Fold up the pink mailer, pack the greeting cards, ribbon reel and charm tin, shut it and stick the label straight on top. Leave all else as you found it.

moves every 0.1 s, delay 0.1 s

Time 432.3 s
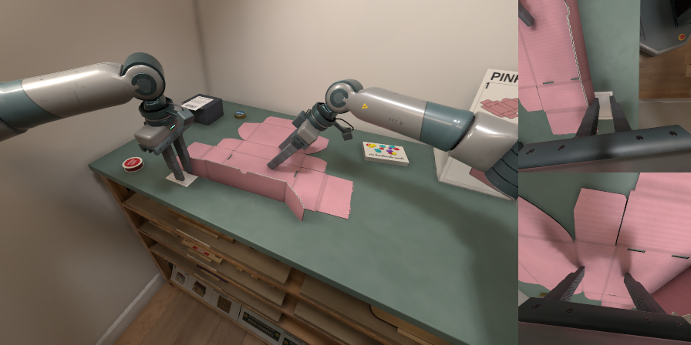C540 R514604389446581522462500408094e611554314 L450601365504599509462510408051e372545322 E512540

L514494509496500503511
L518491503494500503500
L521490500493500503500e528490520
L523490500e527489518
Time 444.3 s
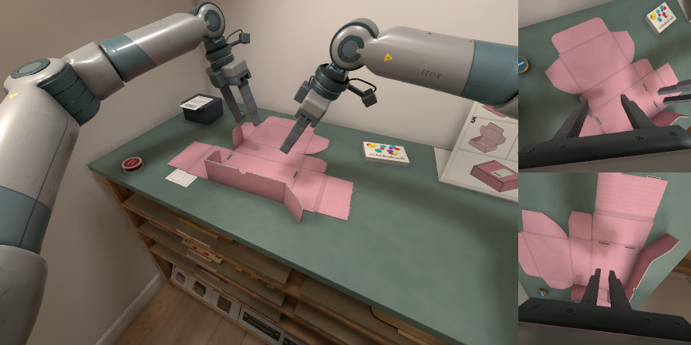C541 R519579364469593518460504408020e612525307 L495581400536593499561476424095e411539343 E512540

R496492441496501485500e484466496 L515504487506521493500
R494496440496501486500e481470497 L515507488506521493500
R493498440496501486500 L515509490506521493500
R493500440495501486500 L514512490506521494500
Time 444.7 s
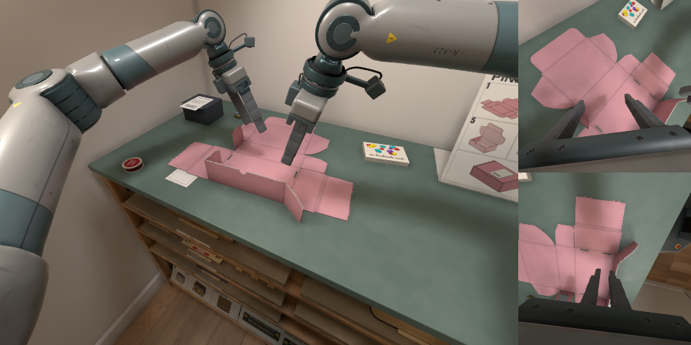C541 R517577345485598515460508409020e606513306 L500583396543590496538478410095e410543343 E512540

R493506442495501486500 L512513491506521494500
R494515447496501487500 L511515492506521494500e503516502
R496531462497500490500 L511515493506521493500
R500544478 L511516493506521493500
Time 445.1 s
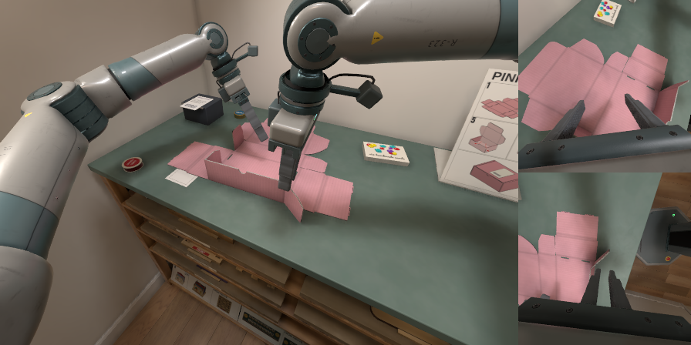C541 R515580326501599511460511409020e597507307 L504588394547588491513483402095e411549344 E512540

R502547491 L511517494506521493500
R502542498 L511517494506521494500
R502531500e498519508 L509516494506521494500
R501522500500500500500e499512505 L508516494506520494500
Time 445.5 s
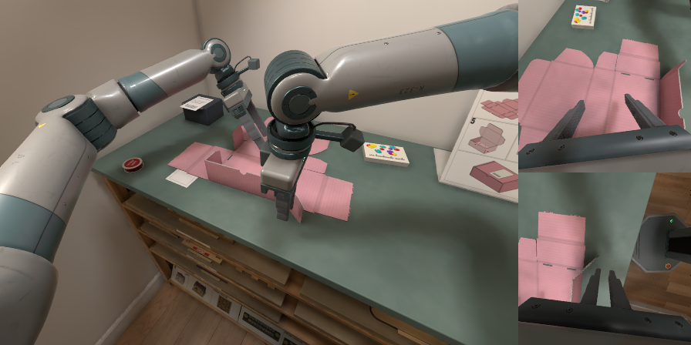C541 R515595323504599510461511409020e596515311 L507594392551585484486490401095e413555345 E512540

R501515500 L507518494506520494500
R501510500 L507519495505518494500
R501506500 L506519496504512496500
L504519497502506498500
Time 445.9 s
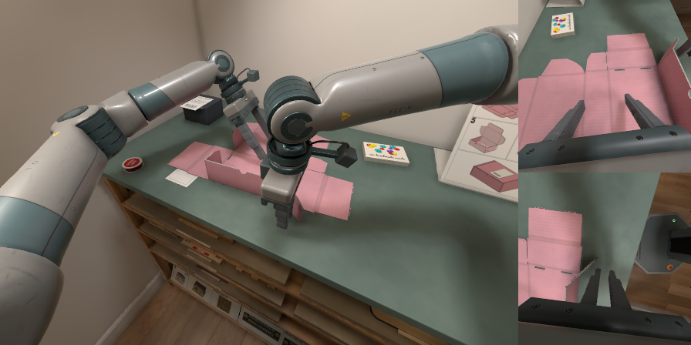C541 R515600323504599510461511409020e595516312 L510600390552582478464498407095e416561346 E512540

L502515498e502507500
L501512498
L501510498
L501513498
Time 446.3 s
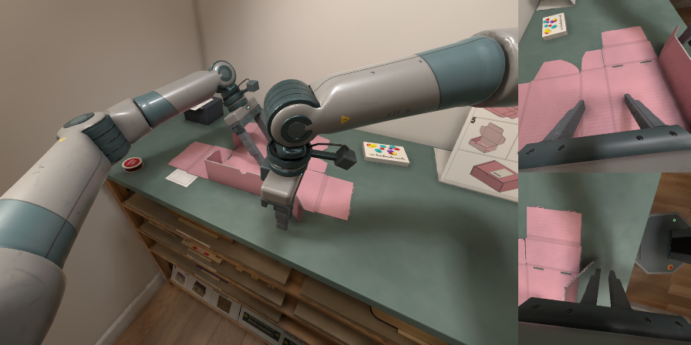C540 R515601323504599510461511409020e595516312 L510604390553581477461500408095e416562346 E512540

L501514498
hold
hold
R517501503
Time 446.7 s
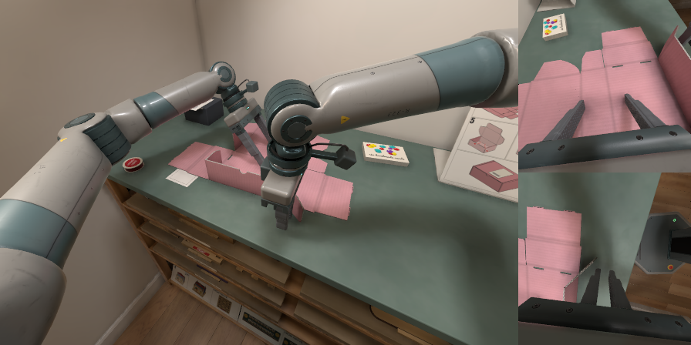C540 R515601324504599510461511409020e595517313 L511604391554581477461500408095e416563346 E512540

R532501507
R539501515
R535500521500500500505
R525499524500500500500
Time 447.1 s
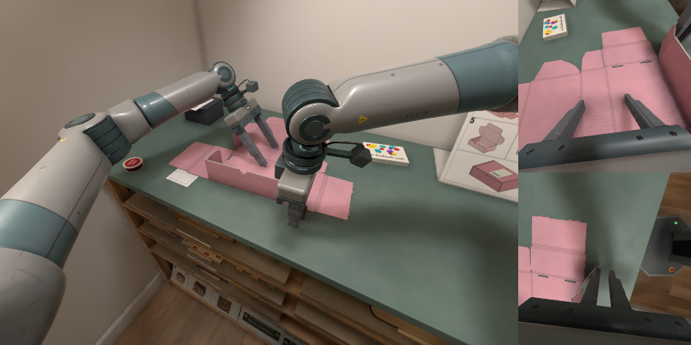C540 R525601327504599510461510409020e606519310 L510604391554581477461500408095e416563346 E512540

R516498524499500500527
R506496520497500501500
R498494516495500502511
R491492515494500503500
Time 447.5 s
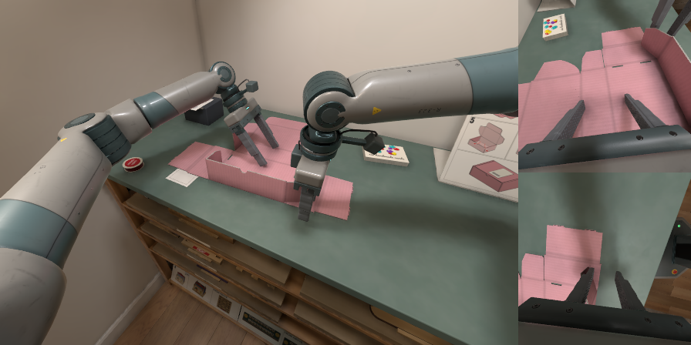C540 R530600335503600507461508408062e608522309 L510604391554581477461500408095e416563346 E512540

R486490515493500503500
R484490517
R484491518498500501496
R484492517e480497508
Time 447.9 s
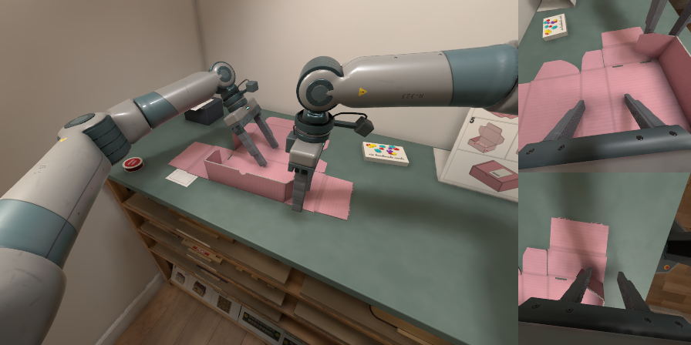C540 R525597340500600500460500408059e603523312 L510604391554581477461500408095e416563346 E512540

R485493516500500501496e483496506
R484494513e482497506
R482496512
R474498512
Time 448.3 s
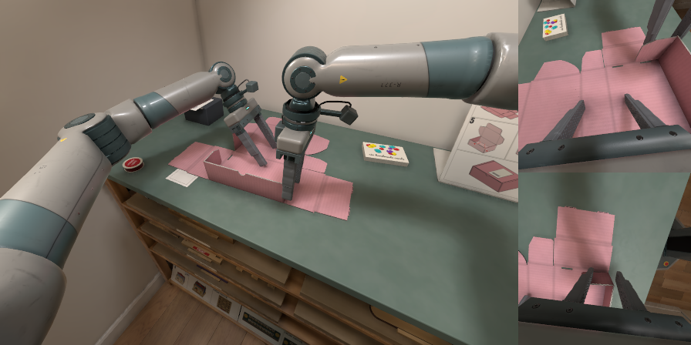C540 R519595345500600499460499408054e597521314 L510604391554581477461500408095e416563346 E512540

R467499512501500500489
R470501508
R480501502501500500482
R491501498
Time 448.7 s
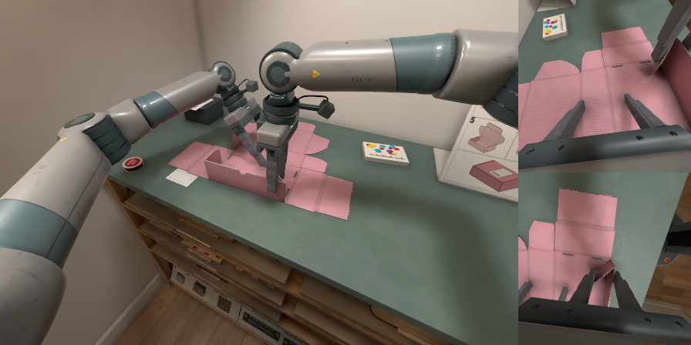C540 R510595348500600500460500408029e588522317 L511604391554581477461500408095e416563346 E512540

R497501497
hold
hold
R500500499
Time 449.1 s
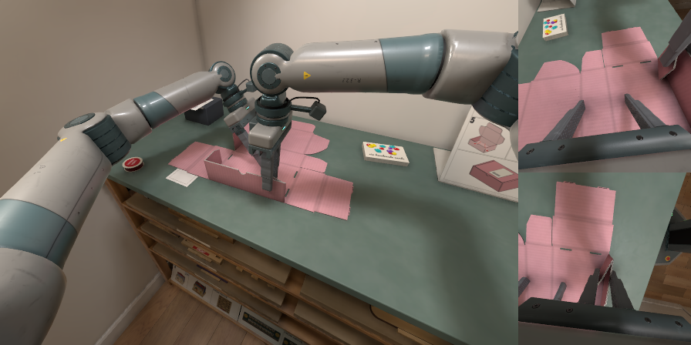C540 R508595348500600500460500408025e587522317 L510604391554581477461500408095e416563346 E512540

R500500499500500500490
R500500499500500500490
R501500500500500500489
hold
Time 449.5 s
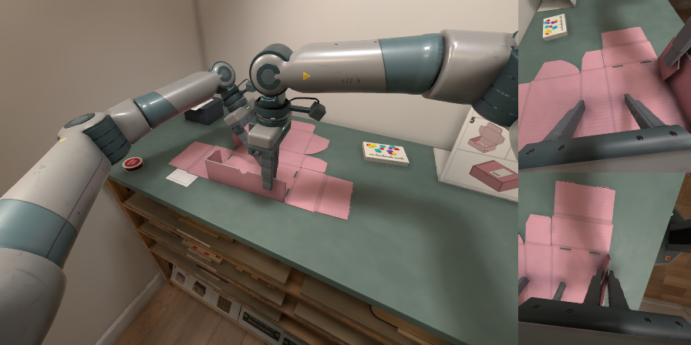C540 R508595348500600500460500408013e587521317 L511604391554581477461500408095e416563346 E512540

hold
hold
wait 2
R503499501500500500517
R506498505
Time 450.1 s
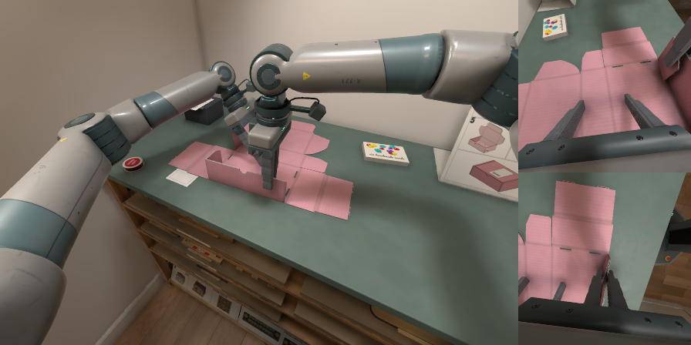C540 R508595348500600500460500408014e587522317 L511604391554581477461500408095e416563346 E512540

R510495509500500500540
R513493511500500501525
R513484510500498501500
R511472507500494500500
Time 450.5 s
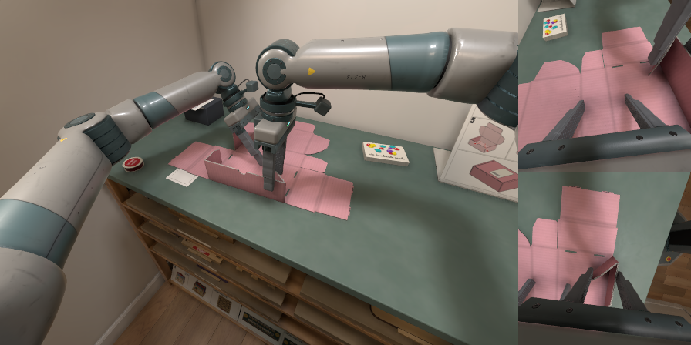C540 R511593351500600500461500408055e589521316 L511604391554581477461500408095e416563346 E512540

R510465505500489500500
R512468503500483500500
R517476503501479500500
R521483504501478500500
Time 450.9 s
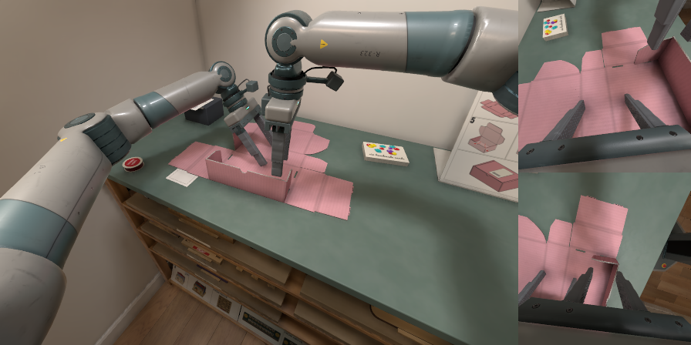C540 R515582352499600500477500403055e592518314 L511604391554581477461500408095e416563346 E512540

R525488505501477500500
R527493506501477501500
R528496506501477500500
R528498506501477500500
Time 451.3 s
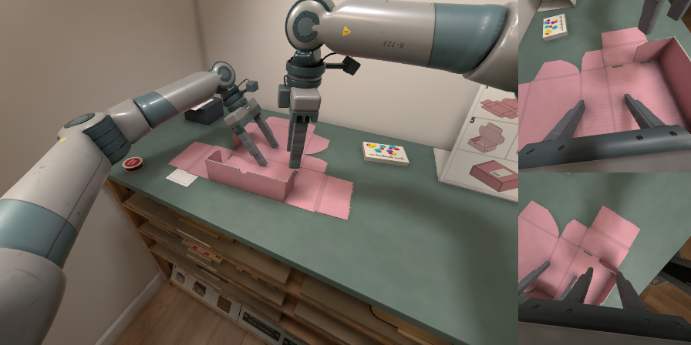C540 R524579354499600502505502400055e599519312 L510604391554581477461500408095e416563346 E512540

R527499507500477500525e518506495
R527500508500477500500
R526502511501477500500
R524504513501477500500
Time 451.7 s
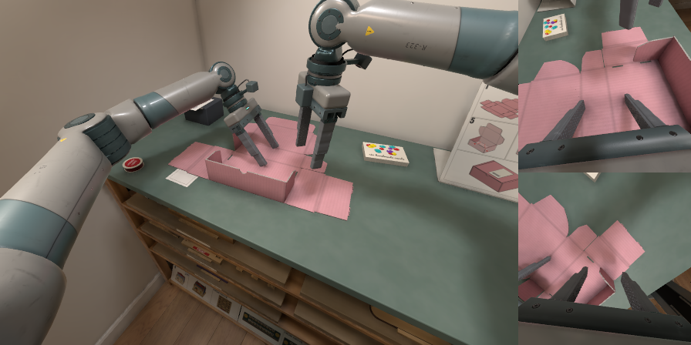C540 R533579357498600502532503405080e605522311 L510604391554581477461500408095e416563346 E512540

R521507517501477500500
R518509519501478501500
R514511521501477501500
R512512522501477500500
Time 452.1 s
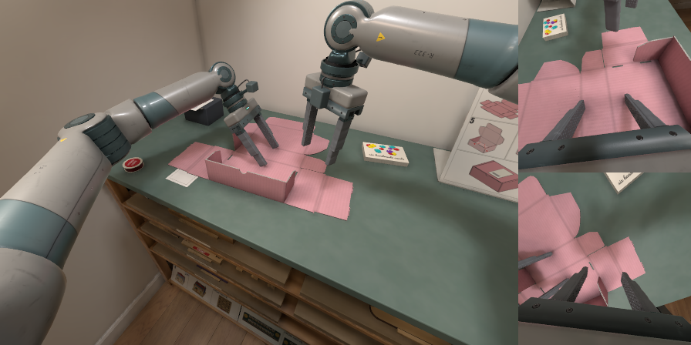C540 R539582364496600502556504417080e608527311 L510604391554581477461500408095e416563346 E512540

R510513523501477500500
R509513523501477500500
R509514523501477500500
R508515522501477500500
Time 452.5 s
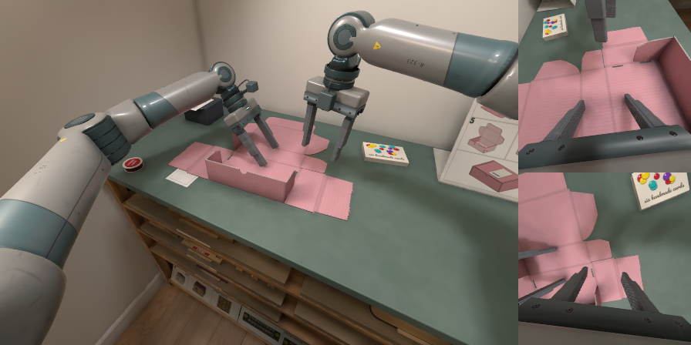C540 R542587371496600502577505436080e607531313 L510604391554581477461500408095e416563346 E512540

R507517520501477500500
R506520518502478500500
R506522515502479501500
R505524511501480501500
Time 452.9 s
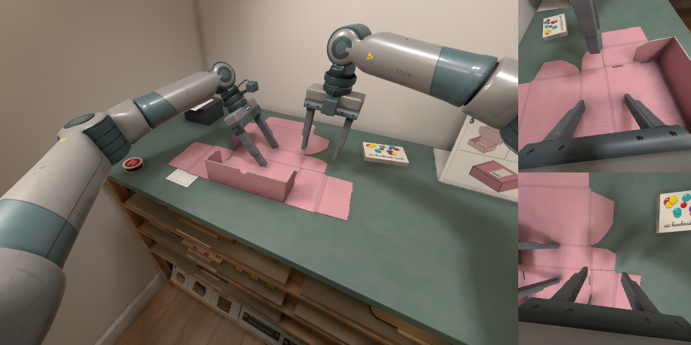C540 R544593378495600502591505459080e605537315 L510604391554581477461500408095e416563346 E512540

R504524508501485500500
R502521504501491500500
R501517502
R501513501
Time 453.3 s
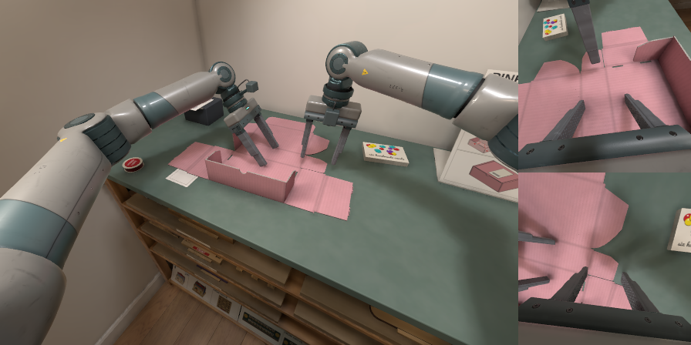C540 R545600380494600502596506472080e605541316 L510604391554581477461500408095e416563346 E512540

R501509501
R500506500
hold
hold
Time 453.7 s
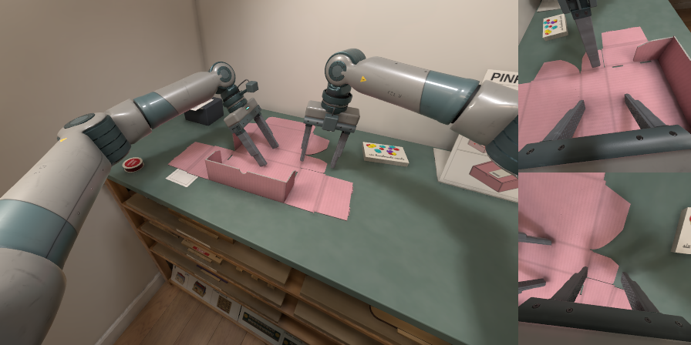C540 R545603380494600502596506472080e605543316 L510604391554581477461500408095e416563346 E512540

hold
R500503500
R499506500
R498509501
R497509501
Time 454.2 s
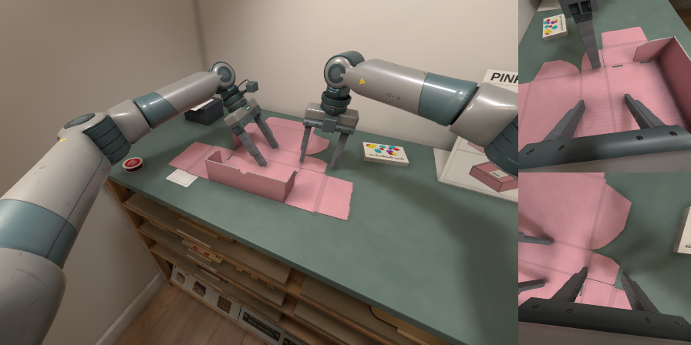C540 R544605380494600502596506472080e605544316 L510604391554581477461500408095e416563346 E512540

R496507502
R494504502
R493501503
R493501503501500500500
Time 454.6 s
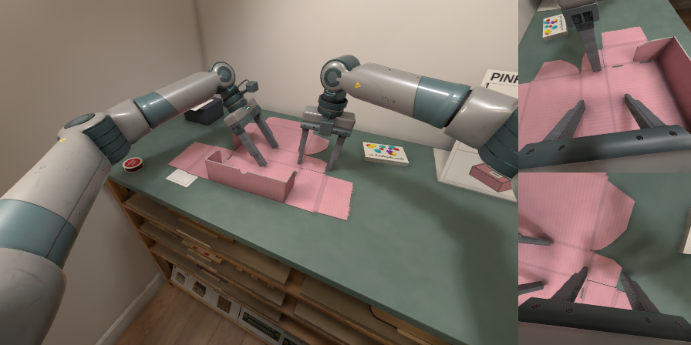C540 R543606381495600502596506472080e603545317 L510604391554581477461500408095e416563346 E512540

R495500503506500498500
R496499502513501497500
R497499502518501496500
R497498502519501496500e515491492
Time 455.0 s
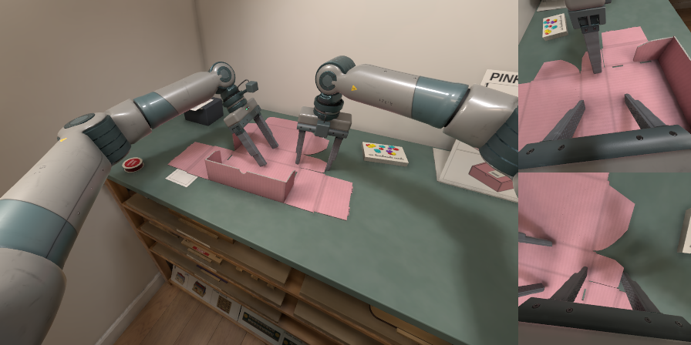C540 R542606381500599513596504471081e605543316 L510604391554581477461500408095e415563346 E512540

R497499504514506498500
R497499505507513500500
R499500506503517501500
R499499506500518502500
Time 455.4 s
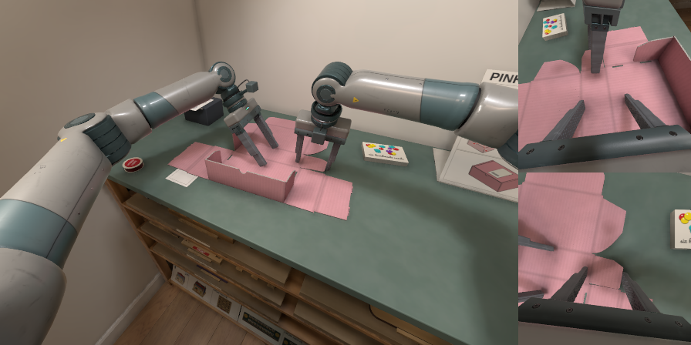C540 R542605383505597524591505460081e606540315 L510604391554581477461500408095e415563346 E512540

R499495504499511506500
R497490502497503511500
R495485500495495515500
R493482500494491517500
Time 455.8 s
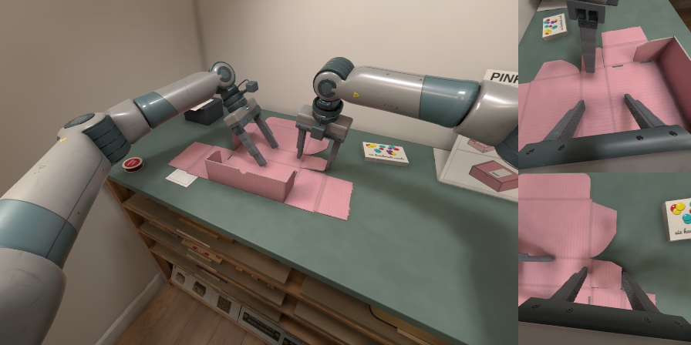C540 R543603383499598520588511453081e608541314 L510604391554581477461500408095e415563346 E512540

R492480500493490518500
R491479502493491516500
R488479504495494511500
R486480505497497505500
